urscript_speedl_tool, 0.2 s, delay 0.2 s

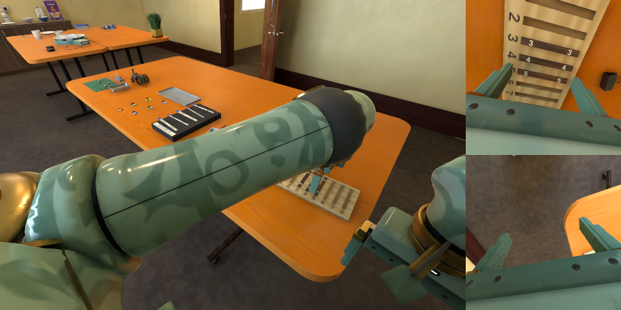R 224 337 110, 1 100 -1, -66 1 75, 110. L 259 446 437, 0 100 0, 62 0 79, 95. Camera 1224, 0 63 78, 100 0 0

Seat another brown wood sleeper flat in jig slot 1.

speedl(in_tool([0.000, 0.000, 0.000, 0.00, 0.00, 0.00]), a=5) # right
rq_move(0) # right
speedl(in_tool([0.186, 0.023, -0.061, -0.01, 0.00, -1.07]), a=5) # left
rq_move(34) # left
